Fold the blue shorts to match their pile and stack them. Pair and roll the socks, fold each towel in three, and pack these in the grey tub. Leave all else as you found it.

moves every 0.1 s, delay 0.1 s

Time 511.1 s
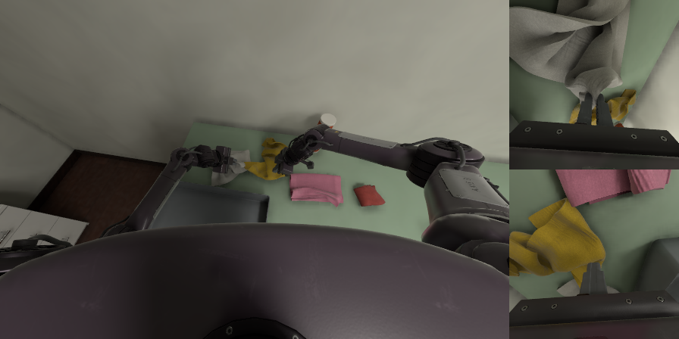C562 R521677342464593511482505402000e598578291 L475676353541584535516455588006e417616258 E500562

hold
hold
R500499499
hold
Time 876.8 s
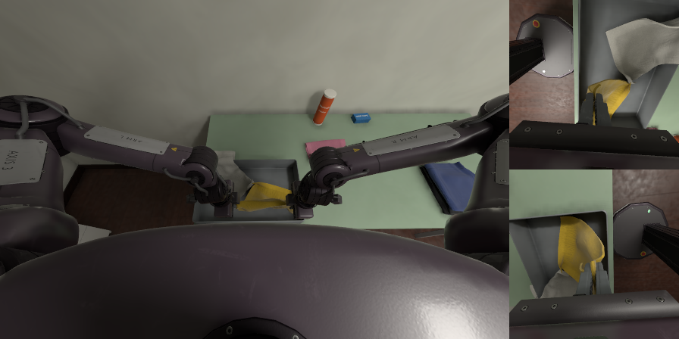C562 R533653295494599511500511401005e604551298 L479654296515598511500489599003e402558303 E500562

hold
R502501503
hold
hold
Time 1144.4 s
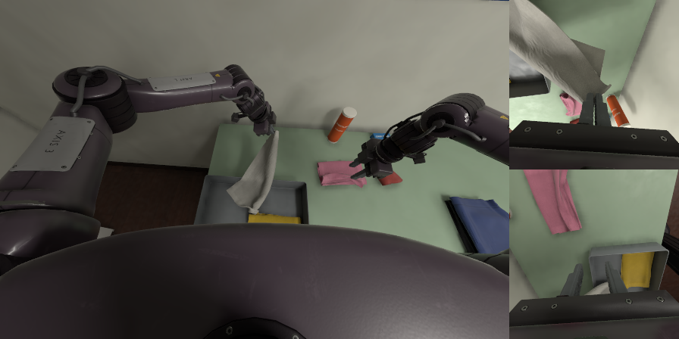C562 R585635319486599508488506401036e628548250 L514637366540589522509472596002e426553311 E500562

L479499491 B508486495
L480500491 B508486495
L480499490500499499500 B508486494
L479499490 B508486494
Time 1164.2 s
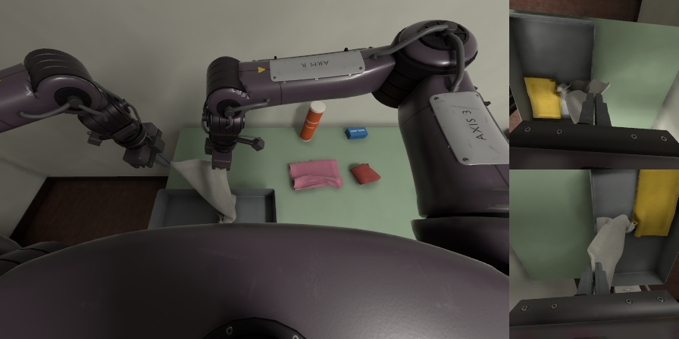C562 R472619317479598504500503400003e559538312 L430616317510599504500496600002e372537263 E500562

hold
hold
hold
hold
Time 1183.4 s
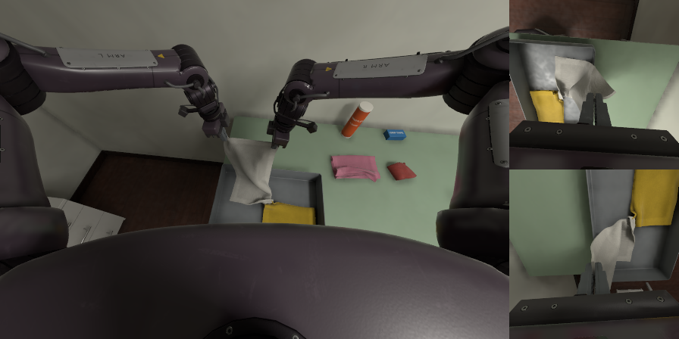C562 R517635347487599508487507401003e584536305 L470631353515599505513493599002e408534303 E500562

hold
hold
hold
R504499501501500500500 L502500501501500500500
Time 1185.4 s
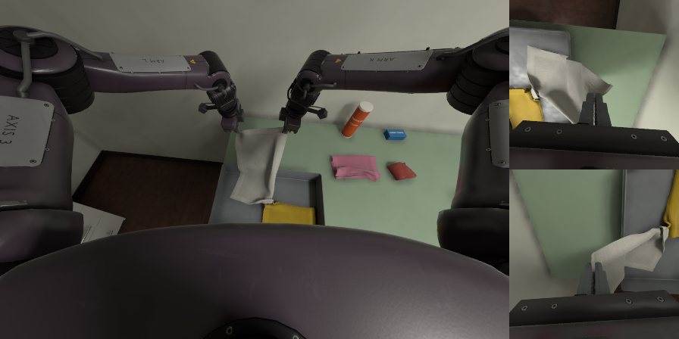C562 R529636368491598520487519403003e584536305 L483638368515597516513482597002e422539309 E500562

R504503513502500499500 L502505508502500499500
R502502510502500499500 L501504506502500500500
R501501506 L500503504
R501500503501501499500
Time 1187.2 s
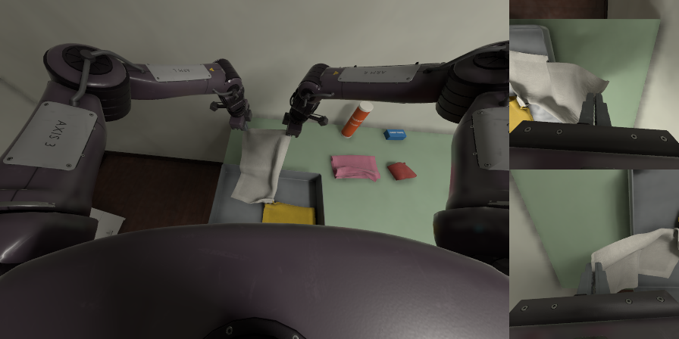C562 R535645369495597525476523406003e585541305 L489646378517597519524477594002e434546312 E500562

R503512495501503500500 L504509506502503501500
R503512496501503500500 L503510504502503500500
R502512497 L501510503
R500512498501501499500 L500510503501501500500
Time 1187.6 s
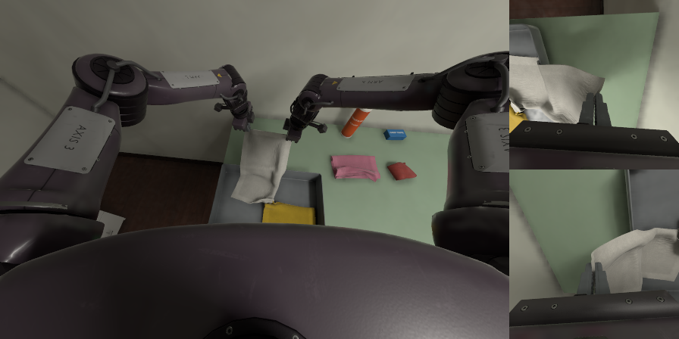C562 R537651368496597526472524407003e586545305 L491651381517597520527476593002e438550312 E500562

R499512499502500499500e492507504 L499511502
R499513499e493506503 L499511501502500500500
R499513499502501499500 L498511500
R499513499 L498511500502500500500
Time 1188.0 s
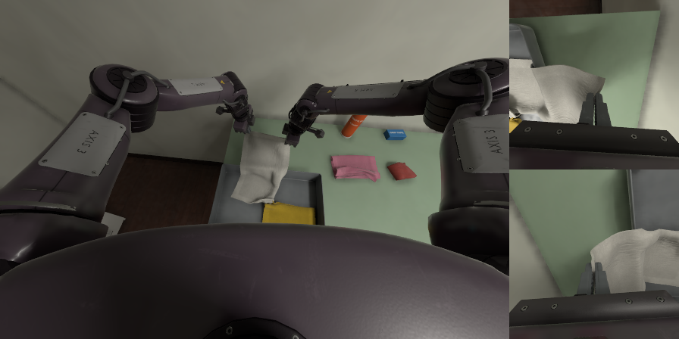C562 R536657368498596528472526408003e583548306 L491657382517596521528475593002e440554312 E500562

R499513499502500500500e497516501 L498511501
R499513500e498518500 L497513500502500499500e507510500
R498513501502500500500e495516501 L497513500502500499500e506510498
R497513502502500499500 L496512501502500499500
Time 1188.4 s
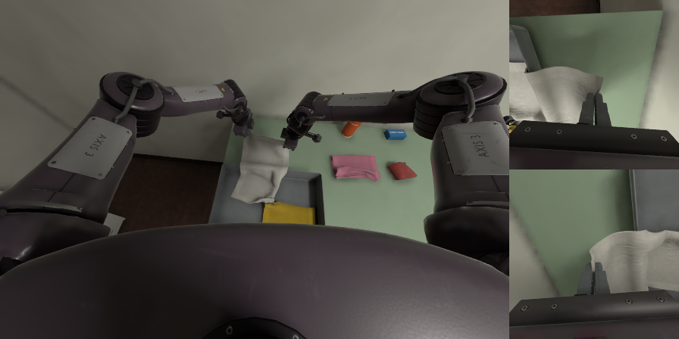C562 R536663369498595530472528408003e583554306 L491662384518595524528472592002e441557312 E500562

R496514501502500499500 L495514499502500500500
R495513502 L494512500503500500500e500518497
R496510502502500500500 L494510499e500516497
R497507501 L495507499501500499500
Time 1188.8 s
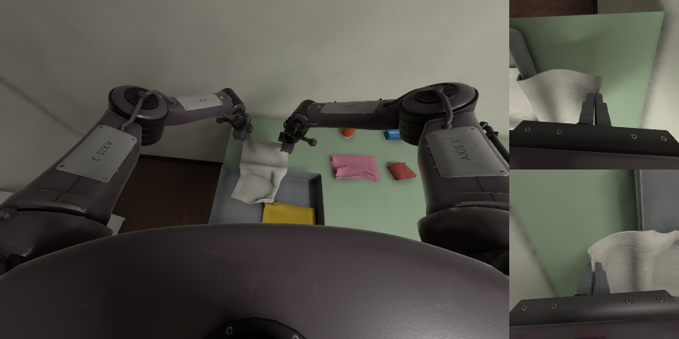C562 R534669370498595532473530409003e580558307 L489668384518595526527470591002e440563311 E500562

hold
L499500498
hold
hold
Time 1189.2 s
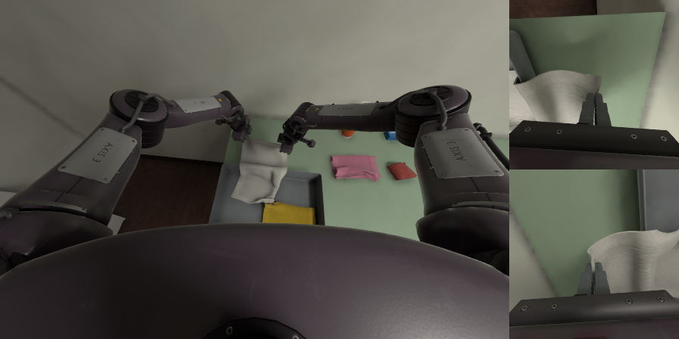C562 R534670371498595533473531409003e579558307 L489669384519595526527469591002e440563311 E500562

R500499499
hold
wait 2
R500493497 L499492497
R499486495499500500500 L498485495499500501500
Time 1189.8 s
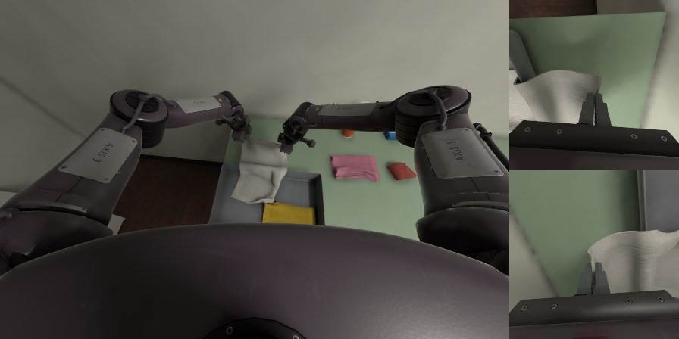C562 R534669370498595532473531409003e580558307 L489668384519595526527469591002e439563311 E500562

R499479493498500500500 L498478492498500501500
R498476491497500500500 L498474490498500501500
R498476489497500501500 L497473489497500501500
R497476488497500501500 L497475487496500501500
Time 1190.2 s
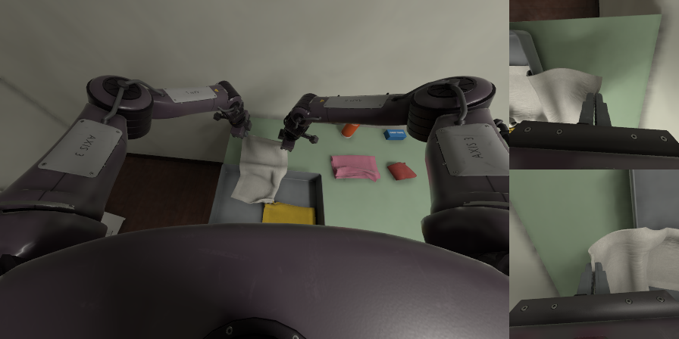C562 R533660367497596529473527408003e583553306 L488658381517596523528473592002e435555312 E500562

R497477487496500501500e502486500 L497476486496500501500
R497479486495500501500 L497477485496500501500
R497480486495501501500 L496479485495500501500
R497480485495501501500 L496479484495500502500
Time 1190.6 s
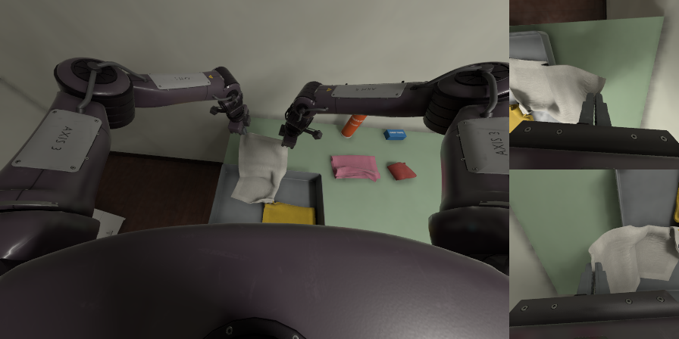C562 R532651362496597522472520406003e586547305 L487648375516597517528479594002e430548312 E500562

R496481483495500501500 L496480483495500502500e500484500
R496482481495500501500 L496481481495500502500e499486499
R496484480494500502500 L496482479494500502500e497489499
R495484478493500502500 L495483478493500502500e497490499
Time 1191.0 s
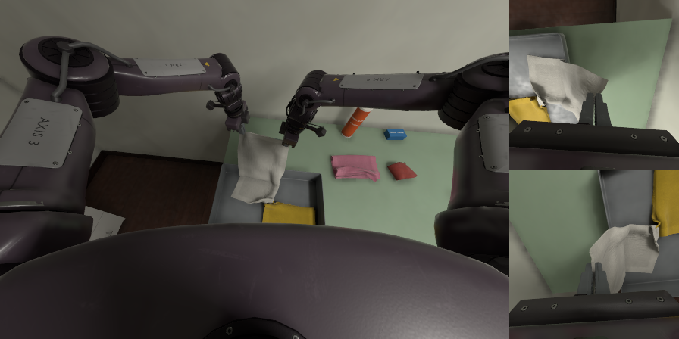C562 R530643354494599515472512405003e589542303 L485639367513599509528487595002e428541311 E500562

R494485476493500502500 L494484477493500502500
R494487476493500502500 L494487475492500502500
R495490480494500502500 L495489479494500501500
R497494485496500501500 L497492485496500501500
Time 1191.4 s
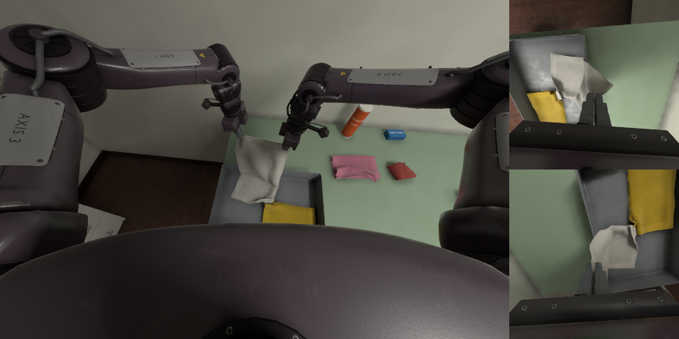C562 R528638345491599505471503404003e591541302 L483634358511599500528497596002e425538310 E500562

R498497492 L498496492
R499498497499500500500 L499498497
hold
hold
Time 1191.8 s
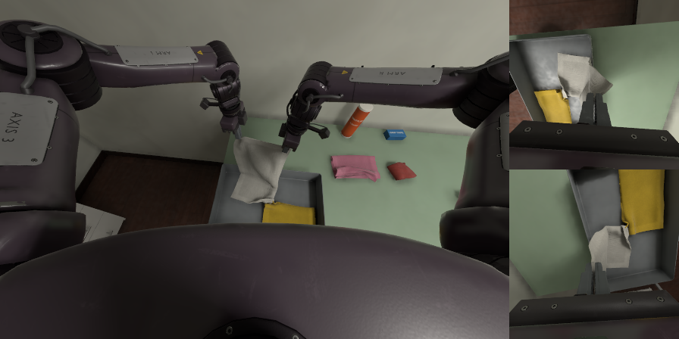C562 R528637343491599503471501404003e591541302 L483633357510599498528499596002e424537310 E500562

hold
hold
L499499499
L498500499499500500500
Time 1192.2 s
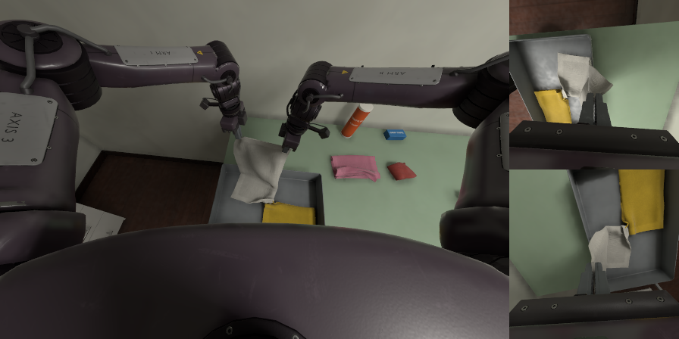C562 R528637343491599503471501404003e592541302 L483633357510599498528499596002e424537310 E500562

hold
hold
hold
hold
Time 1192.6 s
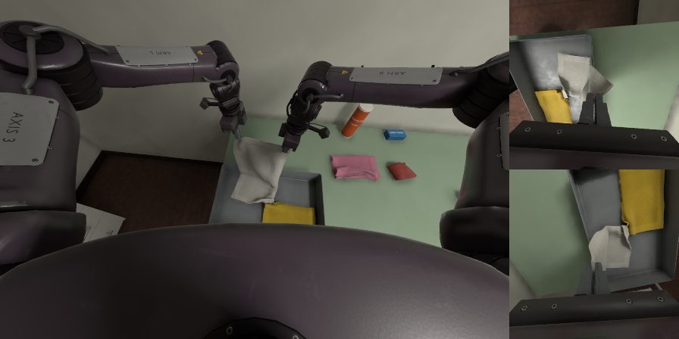C562 R528637343491599503471501404003e591541302 L483634357510599497528500596002e425537310 E500562

hold
R500503495 L499500495
R499507491499500501500 L499502491500501500500
R499510486 L498504487
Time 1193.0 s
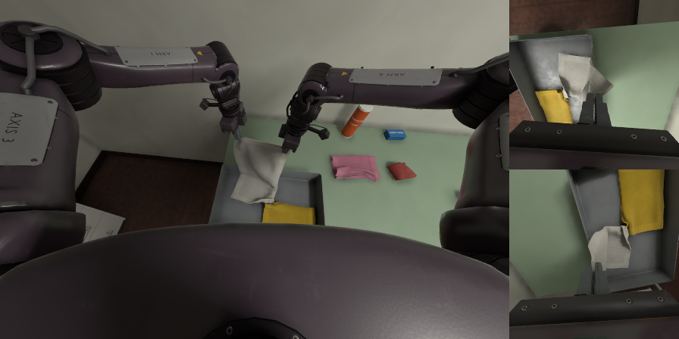C562 R528639342490599503471500404003e592542302 L483634355510599497529500596002e424538310 E500562

R498512484 L498506484
R497513483e499504501 L498507483
R498513482 L497508483
R497512483 L496509483
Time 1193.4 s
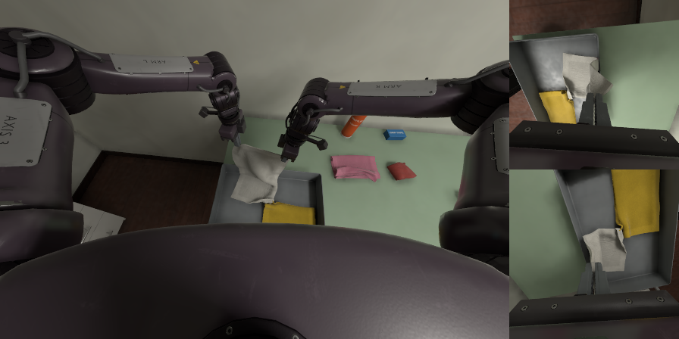C562 R527645335490599503471500404003e593544301 L482638349510599497529500596002e420539309 E500562

R497513483 L496510483
R496513483 L496511483
R496513482 L495512483
R496512483 L495513483
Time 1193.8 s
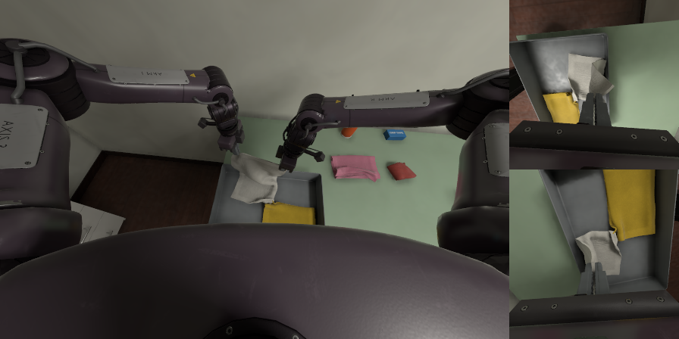C562 R525651328490599503471500404003e594548301 L480643342510599497529500596002e416542308 E500562

R495512483 L495514483
R494511482 L494515483e497504499
R495511483 L494515483e495504499
R496508487 L495512486
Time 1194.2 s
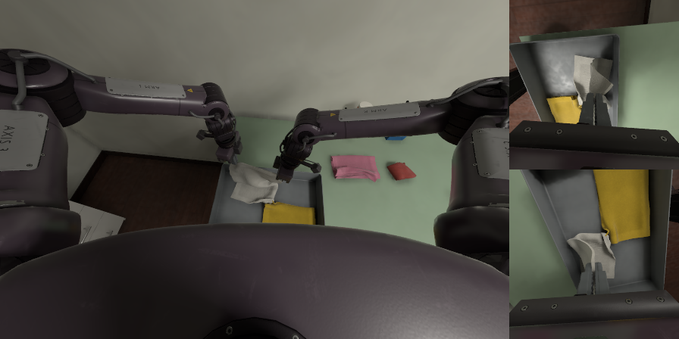C562 R523656321490599503471500404003e593552302 L478650335510599497529500596002e413545307 E500562

R497505490 L496509490
R498503495 L497504495
hold
R500499499 L500499499
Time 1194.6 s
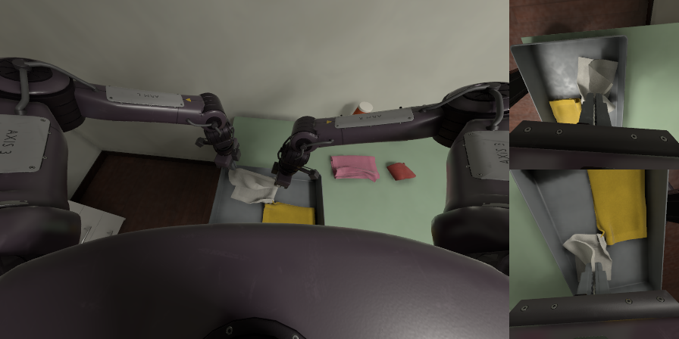C562 R522658319490599503471500404003e592553302 L477653333510599497529500596002e412546307 E500562

hold
hold
hold
hold
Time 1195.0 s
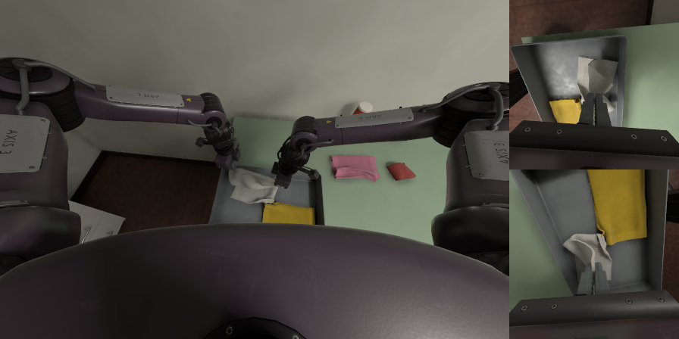C562 R522658319490599503471500404003e592553302 L477653333510599497529500596002e412546307 E500562

hold
hold
hold
hold
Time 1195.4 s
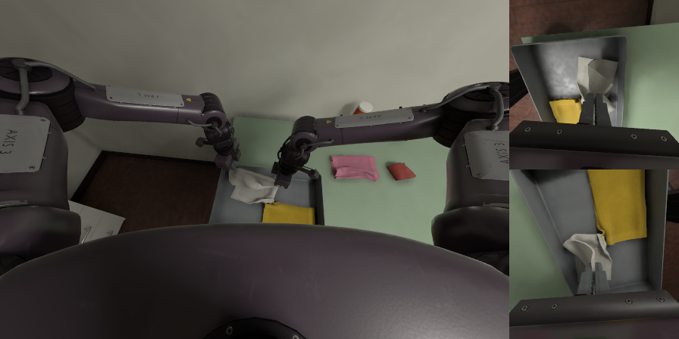C562 R522658319490599503471500404003e592553302 L477653333510599497529500596002e412546307 E500562

hold
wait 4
R499502495 L499503495
R498505491499500500500 L498506492
R497508488 L496509488499500501500
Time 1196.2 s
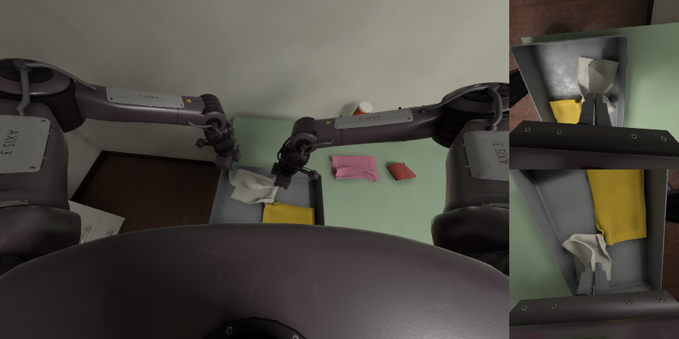C562 R522659317490599502471499404003e592554302 L477654331510599497529500596002e411547306 E500562

R497510485498500501500 L495511485498500501500
R497511484 L495513484
R497511484498500500500 L496512485499500500500
R496511484 L496512484498500501500
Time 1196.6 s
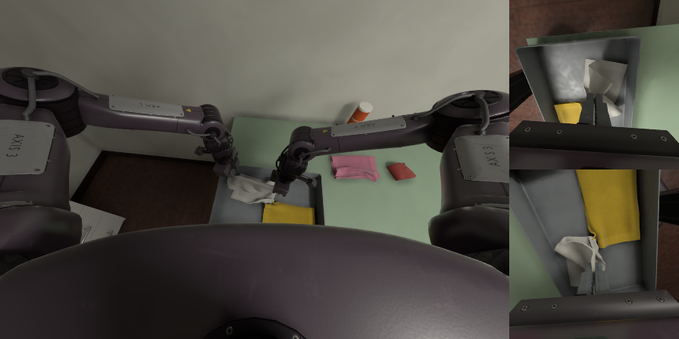C562 R520664311489599500471497404003e591558302 L475660325509599495529502596002e410550306 E500562

R495511485499500500500e495506503 L495512485498500501500
R496511484499500501500 L495512484
R496510485498500501500 L496512484498500500500e499507499
R496510485 L496512485e501505500
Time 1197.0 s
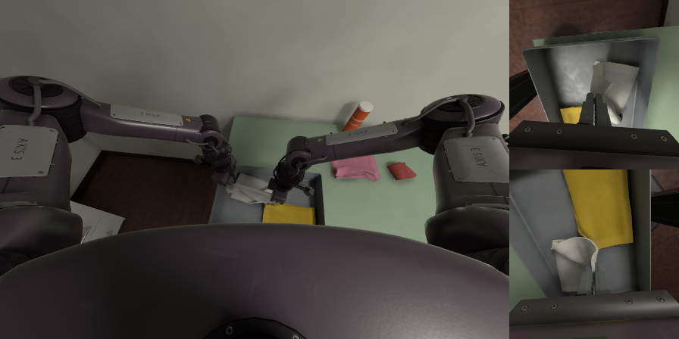C562 R518668305488599498471495404003e590560303 L473664319509599492529505596002e409553305 E500562

R497510485499500500500 L496512485499500501500
R498508487499500500500 L497509487499500501500
R498505491 L498506492
L499503496499500500500
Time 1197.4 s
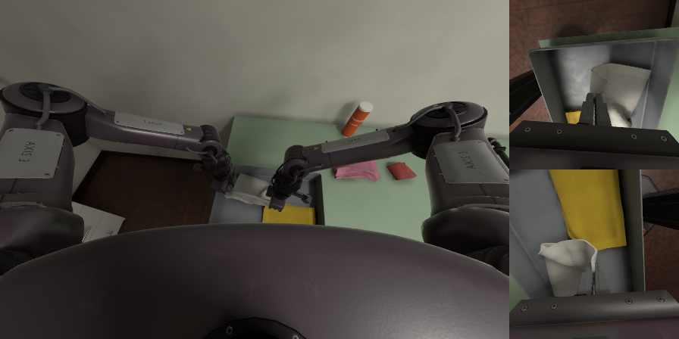C562 R517672300488599497471493404003e588563303 L472669314508599491529506596002e409555305 E500562

R500500498
hold
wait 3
R501500500
hold
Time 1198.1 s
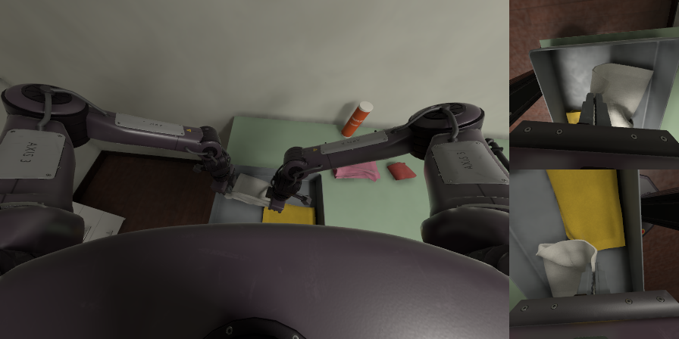C562 R517672300488599497471493404003e588564303 L472669314508599490529507596002e409556305 E500562

hold
hold
hold
R500503498 L500504498
R499507497499500501500 L499509498
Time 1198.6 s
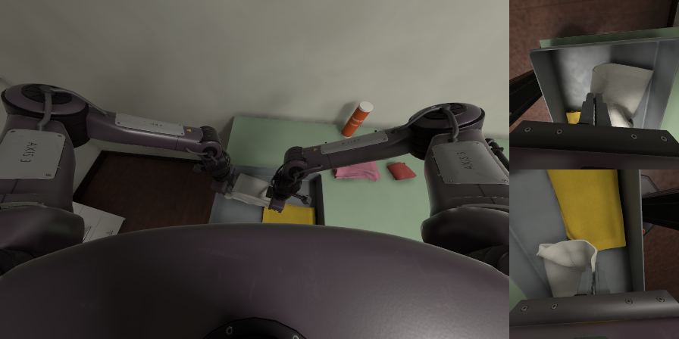C562 R517673300488599497471493404003e588564303 L472670314508599490529507596002e409556305 E500562

R499510497 L499513498
R500511498 L500514499
R500508500 L500511500
R501504502 L500507502
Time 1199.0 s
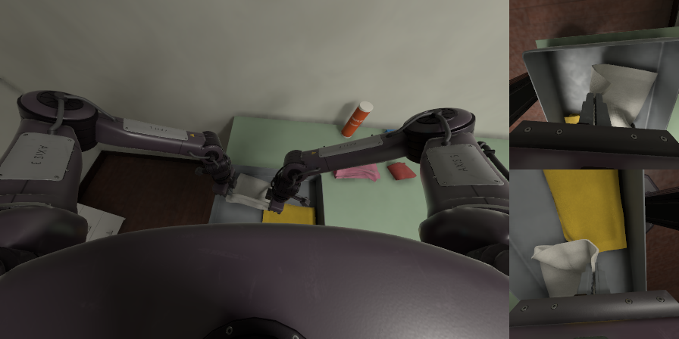C562 R517677300488599496472492404003e587567302 L472676314508599490529507596002e410560305 E500562

R503502507 L502503507
R504501511 L504502513
R505500515 L505502516
R506501517e498496502 L506502518
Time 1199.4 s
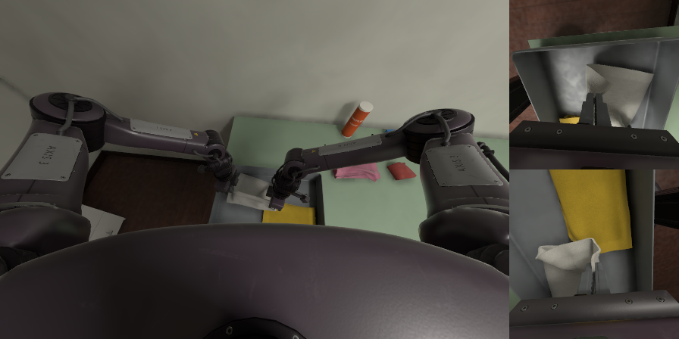C562 R518678305488599496471492404003e588566302 L473677319508599490529507596002e413561306 E500562

R505501515e497495503 L506502517
R504501514 L505503516
R504502513501500500500 L504504514501500500500
R504503512 L503504513e511501503
